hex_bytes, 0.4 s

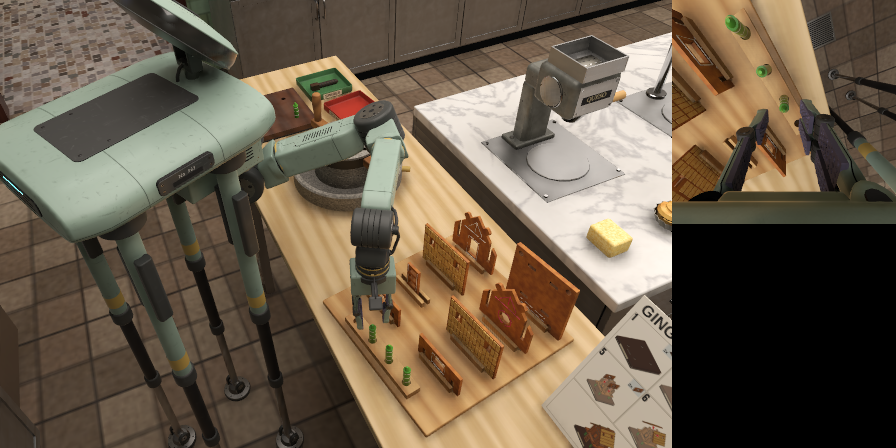R 32 928 702, 0 100 0, -100 0 -3, 40. Base. Camera 1045, -3 69 72, 100 5 0

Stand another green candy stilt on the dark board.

8057FD977800800800AAF800800800
